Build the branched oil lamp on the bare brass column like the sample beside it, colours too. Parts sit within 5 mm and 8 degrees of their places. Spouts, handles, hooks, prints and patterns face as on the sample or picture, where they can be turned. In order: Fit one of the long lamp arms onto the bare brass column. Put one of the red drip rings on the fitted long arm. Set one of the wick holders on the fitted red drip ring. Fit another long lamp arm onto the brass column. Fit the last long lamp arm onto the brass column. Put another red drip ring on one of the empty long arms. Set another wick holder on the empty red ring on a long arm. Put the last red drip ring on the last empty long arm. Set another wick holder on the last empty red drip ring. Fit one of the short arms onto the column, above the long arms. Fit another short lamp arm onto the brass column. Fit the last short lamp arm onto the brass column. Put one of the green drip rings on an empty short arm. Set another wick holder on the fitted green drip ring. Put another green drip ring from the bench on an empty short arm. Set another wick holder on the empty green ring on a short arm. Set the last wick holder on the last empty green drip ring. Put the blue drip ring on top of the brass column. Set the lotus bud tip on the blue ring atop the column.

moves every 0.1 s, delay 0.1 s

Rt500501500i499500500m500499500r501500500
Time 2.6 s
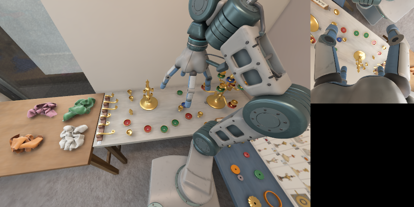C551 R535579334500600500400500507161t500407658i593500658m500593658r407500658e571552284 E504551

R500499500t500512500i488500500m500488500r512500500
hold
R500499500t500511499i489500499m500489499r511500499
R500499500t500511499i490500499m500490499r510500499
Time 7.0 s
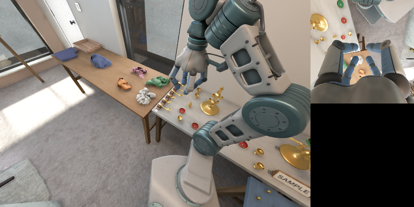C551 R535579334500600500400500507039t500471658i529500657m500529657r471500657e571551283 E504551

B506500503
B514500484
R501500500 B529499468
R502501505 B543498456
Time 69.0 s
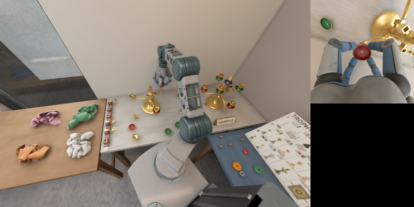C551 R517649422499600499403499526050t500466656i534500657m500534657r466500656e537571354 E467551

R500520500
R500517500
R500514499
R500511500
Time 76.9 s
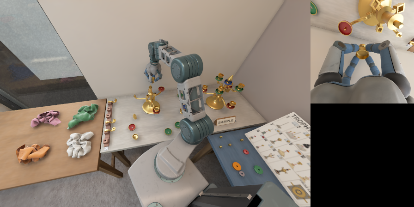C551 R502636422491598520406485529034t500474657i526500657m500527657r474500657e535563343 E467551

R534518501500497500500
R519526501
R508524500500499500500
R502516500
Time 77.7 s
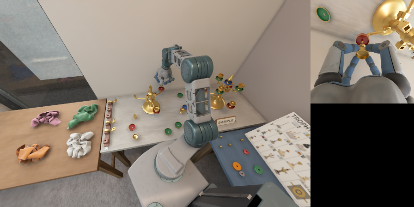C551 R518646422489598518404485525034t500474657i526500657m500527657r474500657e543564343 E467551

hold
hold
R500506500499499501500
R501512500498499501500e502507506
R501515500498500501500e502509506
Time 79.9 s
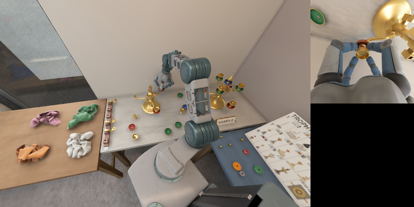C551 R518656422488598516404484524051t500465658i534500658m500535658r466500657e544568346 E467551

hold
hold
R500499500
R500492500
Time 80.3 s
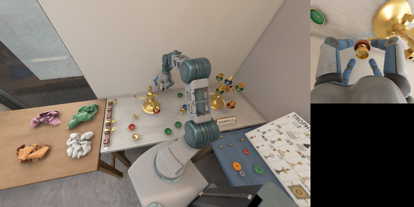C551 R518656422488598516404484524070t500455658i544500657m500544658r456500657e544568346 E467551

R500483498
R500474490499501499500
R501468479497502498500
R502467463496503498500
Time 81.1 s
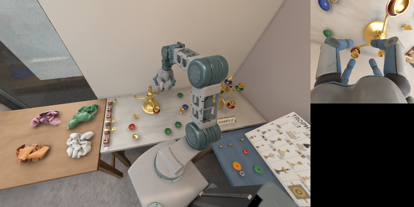C551 R518635398493599511406490532070t500455658i545500657m500544658r456500657e546557327 E467551

R469504447494506497500
R460513452494506497500
R455519457495506498500
R453523460496506498500
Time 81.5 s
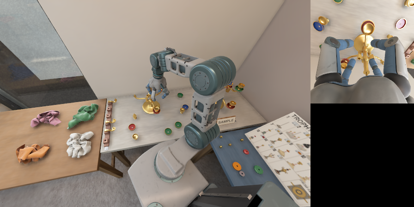C551 R504638376498600505409496541070t500455658i545500657m500544658r456500657e545553316 E467551

R452524464497506499500e478505506
R451527467498506500500e475508507
R451528468498506500500e471508508
R451531470499505500500
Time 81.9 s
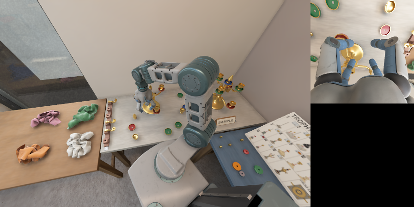C551 R484649361500600501413500549070t500455658i545500657m500544658r456500657e536554318 E467551

R452533471499504501500
R457534473499504501500
R464534477500504501500
R476531485
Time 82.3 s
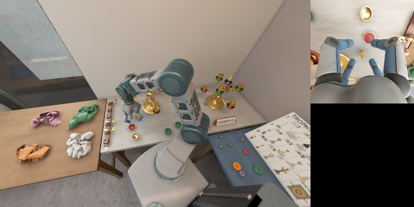C551 R464663349501600500417501555070t500455658i545500657m500544658r456500657e521559322 E467551

R487525492500501501500
R495515498
R499508500
hold
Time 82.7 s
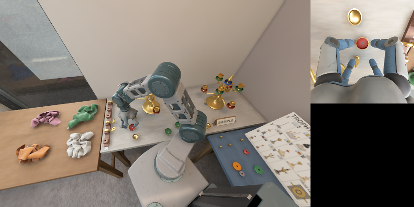C551 R459672346500600500418500557070t500455658i545500657m500544658r456500657e512563324 E467551

hold
hold
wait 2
R500510500
R500521500
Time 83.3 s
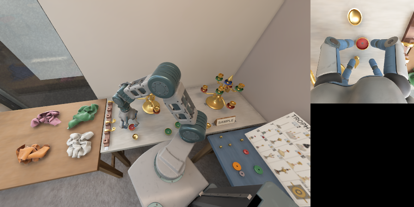C551 R459673346500600500417500556070t500455658i545500657m500544658r456500657e512563324 E467551

R499531500e486515505
R499536500e485519505
R500530500
R501520500
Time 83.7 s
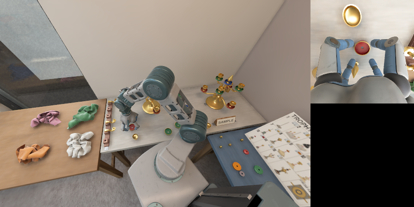C551 R459685346500600500417500556070t500455658i545500657m500544658r456500657e506569326 E467551

R500510500
hold
hold
hold
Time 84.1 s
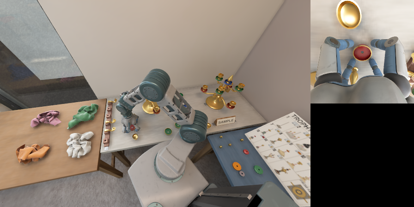C551 R459690346500600500417500556070t500455658i545500657m500544658r456500657e503571327 E467551

hold
Rt500505500i495500500m500495500r504500500
hold
Rt500505500i495500500m500495500r504500500
Rt500505500i495500500m500495500r504500500
Rt500505500i495500500m500495500r504500500
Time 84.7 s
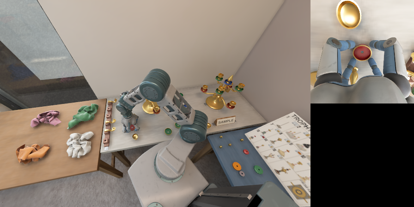C551 R459690346500600500417500556061t500460658i540500657m500540658r460500657e504571327 E467551

Rt500505500i495500500m500495500r504500500
Rt500501500i495500500m500498500r504500500
Ri501500500m500500499r504500500
Rt500505498i495500498m500494498r504500499
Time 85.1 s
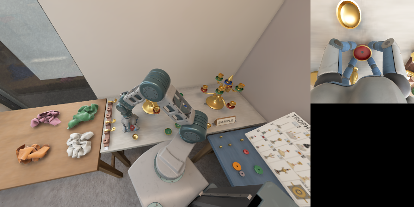C551 R459690346500600500417500556054t500464658i536500658m500537658r463500657e504571327 E467551

Rt500510497i488500496m500486496r510500497
Rt500514495i481500493m500480493r517500494
Ri481500493m500480493r518500493
R500495501
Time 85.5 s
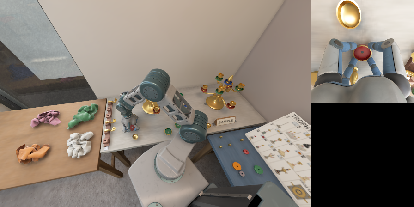C551 R459690346500600500417500556050t500466657i534500657m500535657r465500657e504571327 E467551

R500487501
R501475505r516500494
R501462513
R501455526
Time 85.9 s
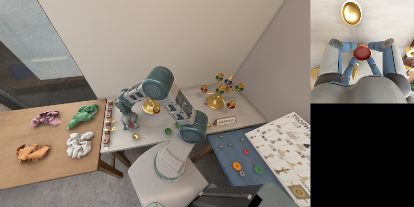C551 R459683348500600500417500556050t500466657i534500657m500535657r465500657e506568327 E467551

R502454539
R502458549
R502462554500501499500
R502467556
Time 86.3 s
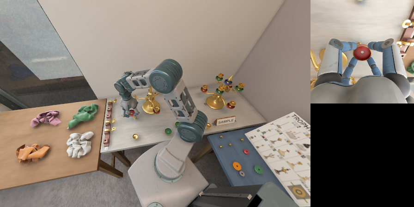C551 R460664365500600500418500557050t500466657i534500657m500535657r465500657e513563330 E467551

R502470558500500499500e497510524
R502473558e493513527
R503477556500500499500
R501485548
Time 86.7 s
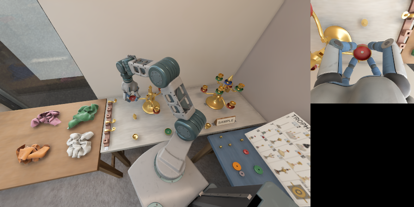C551 R461651389501600499418501557050t500466657i534500657m500535657r465500657e512567340 E467551

R500494536
R501500522
R501504509
R500504502
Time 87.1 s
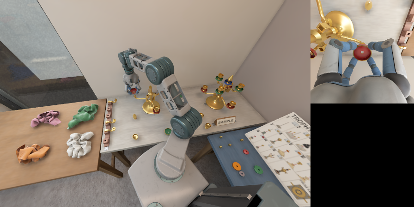C551 R462649403501600499418502557050t500466657i534500657m500535657r465500657e508571350 E467551

R499502500501500499500
hold
hold
hold
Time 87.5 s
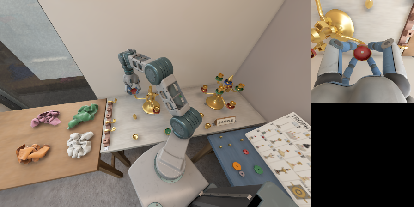C551 R462650403502600500418502557050t500466657i534500657m500535657r465500657e507571350 E467551

hold
R500509499500500501500
R500518499
R500520500
R500517500
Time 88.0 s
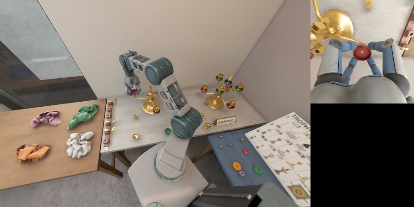C551 R462653403502600500418501557050t500466657i534500657m500535657r465500657e507572350 E467551

R500514500
R501511500
R501510500
R500510500
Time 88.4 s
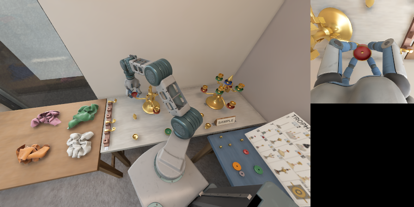C551 R462660403502600500418501557050t500466657i534500657m500535657r465500657e507574351 E467551

R500506500
hold
hold
hold
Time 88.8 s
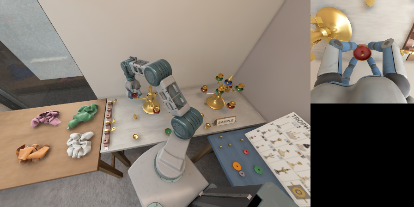C551 R462663403501600500418501557050t500466657i534500657m500535657r465500657e507574352 E467551

Rt500506498i491500497m501490497r509500497
Rt500499500i499500500m500499500r499500500
Rt500498500i502500500m500502500r498500500
Rt500496500i504500500m500504500r496500500
Rt500491500i509500500m500508500r492500500
Rm500508500
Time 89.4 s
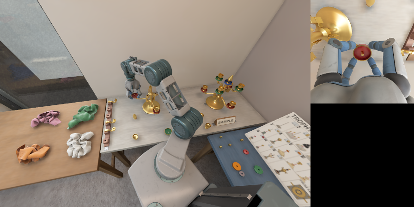C551 R462662403501600500418501557057t500462657i538500657m500538658r462500657e507574352 E467551

Ri505500500m500505500
hold
R500496500
R500487500
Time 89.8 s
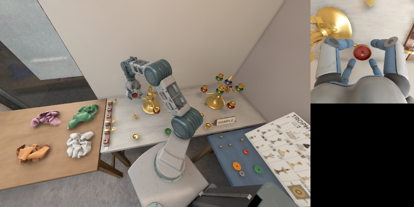C551 R462662403501600500418501557071t500455657i544500657m500545658r456500657e507574352 E467551

R500480493
R502478482500501500500
R503482466500502500500
R505489450500503500500
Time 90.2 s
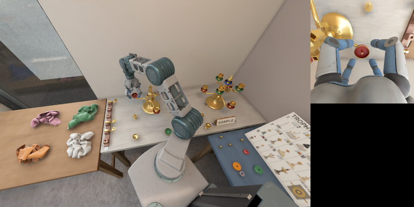C551 R463654398501600500418501558071t500455657i544500657m500545658r456500657e509570348 E467551

R506498439500504501500e522482463
R506504435500505501500e521484463
R506508434499505500500e518488465
R505510435499504500500e516488468
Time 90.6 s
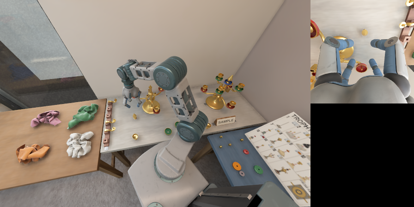C551 R465654372500600501422499563071t500455657i544500657m500545658r456500657e517562333 E467551

R506512435499504500500
R506514435499505500500
R506515437499504500500
R505516440499503500500
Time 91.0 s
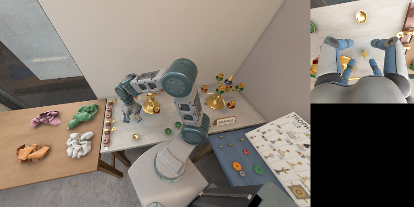C551 R467659344500600501426499568071t500455657i544500657m500545658r456500657e523557320 E467551

R504516451499503500500
R503515466
R502512481e495498500
R501509493e494498505
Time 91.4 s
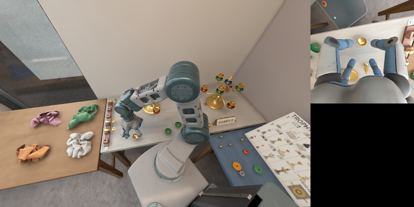C551 R469666326500600501429499570071t500455657i544500657m500545658r456500657e524556313 E467551

R499505499499500500500
hold
hold
R500500501
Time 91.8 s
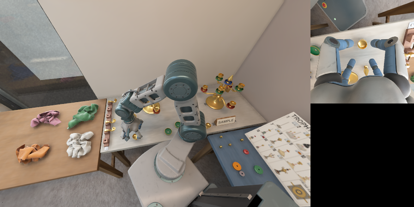C551 R469667325500600500429500570071t500455657i544500657m500545658r456500657e522555314 E467551

hold
hold
R500510500t500505500i495500500m500494500r505500500
R500521500t500510500r510500500
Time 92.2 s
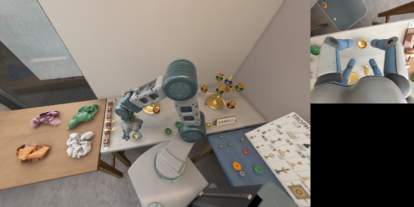C551 R469668325500600500429500570070t500455657i544500657m500545658r456500657e522555314 E467551

R500531500t500504500i495500500m500494500r504500500
R500535500t500505500i495500500m500494500r504500500
R500530500i495500500r503500500
R500520500500500501500t500502500i498500500m500497499
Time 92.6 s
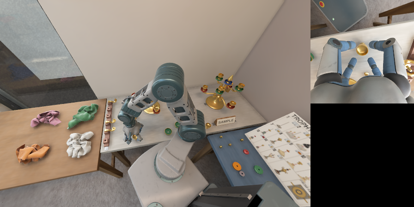C551 R469681325501600500429500570054t500463657i538500657m500537658r463500657e514559316 E467551

R500510500t500505499i492500498m500491497r509500498
Rt500502499i496500499m500495499r503500499
Rt500500501i500500501m500501501r499500501
Rt500498501
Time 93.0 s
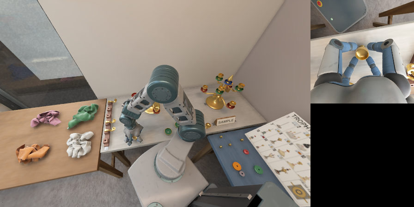C551 R469685325500600500429500570047t500466657i533500657m500532657r467500657e510561317 E467551

Ri502500501
Rm500502500
Rt500505500i494500500m500495500r505500500
hold
Rt500505500i494500500m500495500r506500500
Rt500505500i494500500m500495500r505500500
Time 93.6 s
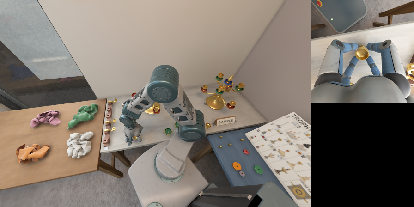C551 R469685325500600500429500570041t500470658i530500658m500530658r470500658e510561317 E467551

Rt500505500i494500500m500495500r505500500
Rt500503500i499500500m500495500r501500500
Rt500503499i495500498m500496499r505500498
Rt500507497i488500495m500489495r512500495
Rt500512494i481500491m500483491r519500491
Rt500512494i480500491m500482491r520500491
R500498500
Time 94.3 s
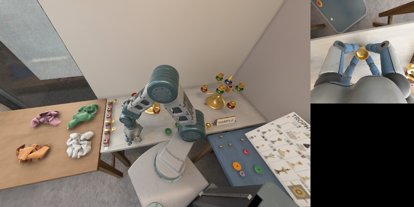C551 R469685325500600500429500570033t500474657i526500658m500526657r473500657e510561317 E467551

R500491501r519500492
R500482504
R499472517
R497466533
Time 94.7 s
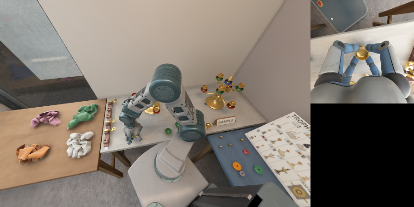C551 R469681326500600500429500570033t500474657i526500658m500526657r474500657e513560317 E467551

R495465546
R495467554
R494469558
R494470560
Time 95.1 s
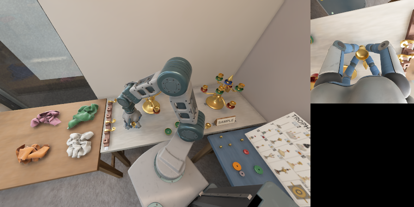C551 R467667343500600500429500570033t500474657i526500658m500526657r474500657e520557322 E467551

R494472560
R494473560e492508523
R494475561500500499500e489513526
R495476561
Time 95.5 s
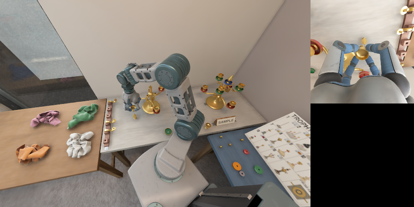C551 R465654369500600500429500570033t500474657i526500658m500526657r474500657e518559331 E467551

R494479559501500499500
R494482555
R495490543
R497498531
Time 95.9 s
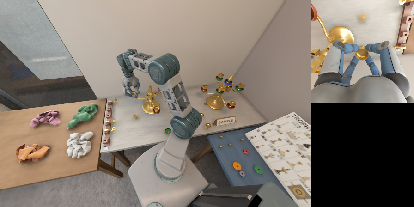C551 R463645394501600499429501570033t500474657i526500658m500526657r474500657e511564344 E467551

R498503516
R499504506
R499502501
hold
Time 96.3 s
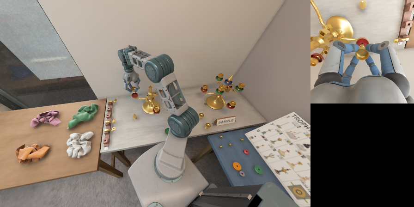C551 R462645403501600500429501570033t500474657i526500658m500526657r474500657e508568349 E467551

hold
hold
hold
R500507500
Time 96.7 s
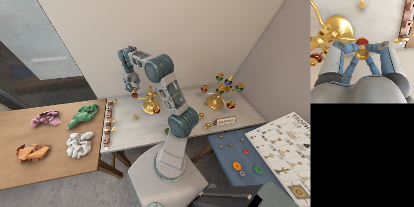C551 R462646403501600500429501570033t500474657i526500658m500526657r474500657e507568349 E467551

R500514499
R499516499
R500514500500500499500
R500511500
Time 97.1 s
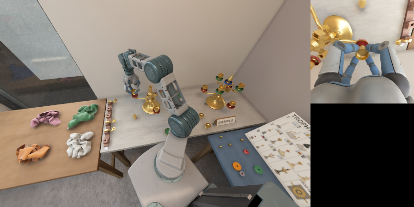C551 R462651403501600500429501570033t500474657i526500658m500526657r474500657e507569350 E467551

R500510500
R500508500
R501507500
R501504500
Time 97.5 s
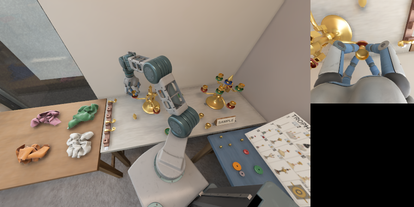C551 R462655403502600500429502570033t500474657i526500658m500526657r474500657e506570350 E467551

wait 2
R500500500t500508497i485500494m500486494r514500494
Rt500503499i495500498m500495498r505500498
Rt500499500i501500500m500501500r499500500
Rt500497500i503500500m500503500r497500500
Rt500495500i505500500m500505500r495500500
Rt500492500i508500500m500508500r492500500
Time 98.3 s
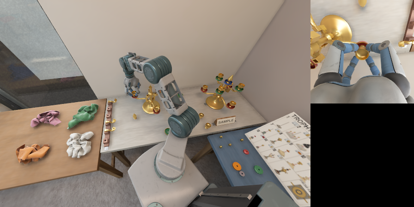C551 R462656403502600500429501570037t500472657i528500658m500528658r472500658e506570351 E467551

Rt500495500i506500500m500506500r495500500
hold
R500499500m500501500
R500491500
